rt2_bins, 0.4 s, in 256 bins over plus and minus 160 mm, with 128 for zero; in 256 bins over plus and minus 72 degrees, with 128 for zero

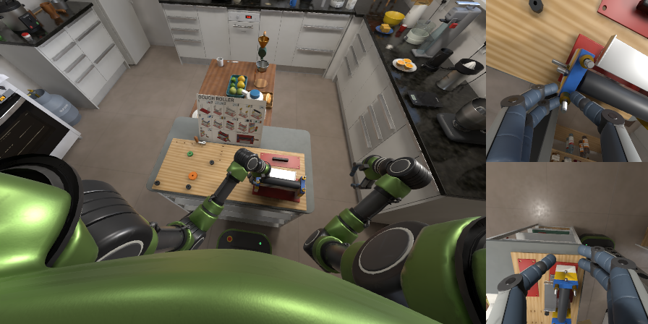R 425 -441 1164, 0 0 -100, -99 -14 0, 32, tips 0 -25 146, 12 24 146, -12 24 147. L 408 -29 1057, -3 2 -100, 30 -95 -3, 14, tips 0 12 146, 12 -22 147, -12 -16 148. Base. Head 8 62. Camera 96 7 1825, 47 6 -88, 13 -99 0

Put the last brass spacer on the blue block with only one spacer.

0 128 128 128 128 128 128 189 128 128 128 128 128 128 128 128 128 128 128 137 128 128 128 203 128 134 128 128 122 128 128 121 127 128 128 128 128 128
